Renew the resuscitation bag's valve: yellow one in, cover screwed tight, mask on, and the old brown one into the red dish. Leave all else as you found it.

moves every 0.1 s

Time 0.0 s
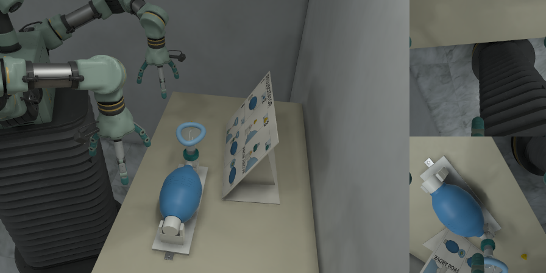C538 R448644414500600500474500597142t500418647i571541647m429541647e384572386 L461657529500600500526500403142t500582647i571459647m429459647e419598586

R498498501 L498499501
L498496501
L498491501
L499486501
L499484500
R499499500 L499486500
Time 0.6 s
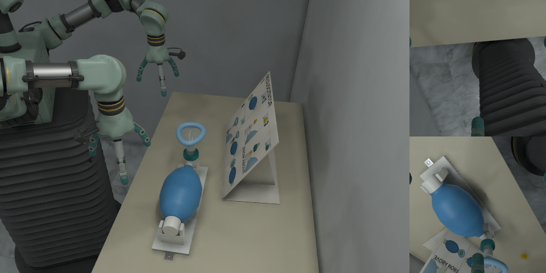C538 R448644414500600500474500597142t500418647i571541647m429541647e384572386 L461655529500600500526500404142t500582647i571459647m429459647e418596585

hold
L498495501
hold
hold
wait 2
L498498501
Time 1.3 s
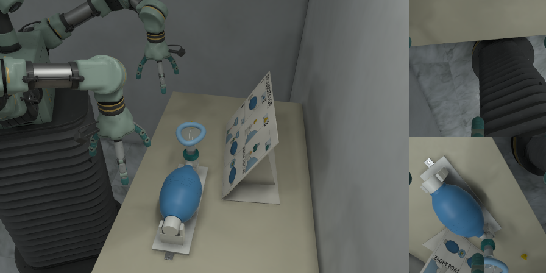C538 R448644414500600500474500597142t500418647i571541647m429541647e384572386 L461652529500600500526500403142t500582647i571459647m429459647e418595585

L497497502
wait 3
L499499501
hold
hold
B501500497
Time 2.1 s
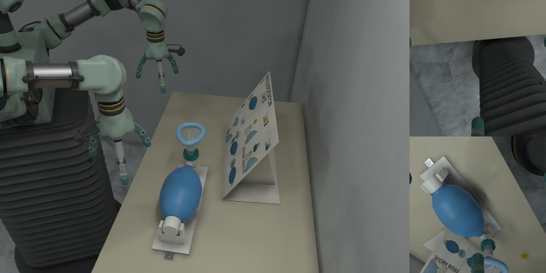C538 R448644414500600500474500597142t500418647i571541647m429541647e384572386 L460652529500600500526500403142t500582647i571459647m429459647e418594585

B504502489
B508504477
B512506464
B516507452
B520508441
